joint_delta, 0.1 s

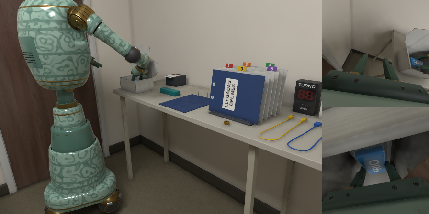R joints 42 32 -57 77 96 -66 -35, 499 -126 62, 13 57 -81, -97 23 1, 54. L joints 2 47 -29 127 23 -57 -114, 438 215 163, 78 -24 -58, -18 -97 17, 45. Torso joints 420. Base. Camera -737 -1375 437, 73 60 -32, 63 -78 -5

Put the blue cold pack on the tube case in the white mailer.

R501497497497493499504512 L500500500499500500500500 B500500500
